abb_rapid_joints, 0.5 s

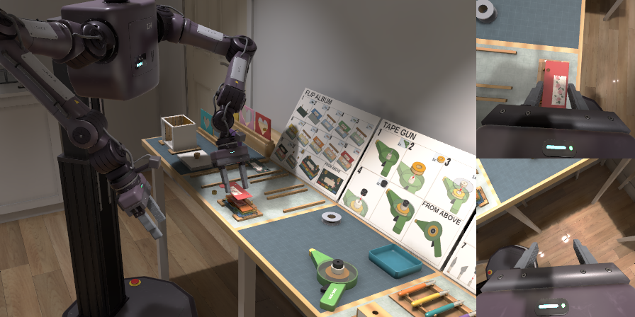R joints 24 110 -69 120 -14 1 -98, 372 -434 144, 46 17 -87, 35 -94 0, 71. L joints 70 26 -105 103 -42 -34 -73, 438 -32 75, 33 -32 -89, -70 -71 0, 49. Torso joints 820. Camera 899 -1435 771, -29 88 -38, 95 31 0
T_ROB_R: MoveAbsJ [24.3,109.7,-69.1,119.6,-14.1,0.9,-98.3], vmax, fine, tool0;
T_ROB_R: g_MoveTo 71.2;
T_ROB_L: MoveAbsJ [70.1,26.3,-105.2,102.6,-41.5,-33.7,-73.5], vmax, fine, tool0;
T_ROB_L: g_MoveTo 49.4;
Set_torso [819.8];

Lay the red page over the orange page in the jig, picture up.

T_ROB_R: MoveAbsJ [24.3,109.7,-69.1,119.6,-14.1,1.0,-98.3], vmax, fine, tool0;
T_ROB_L: MoveAbsJ [69.0,24.9,-106.2,100.1,-38.9,-33.7,-75.8], vmax, fine, tool0;
T_ROB_L: g_MoveTo 46.7;
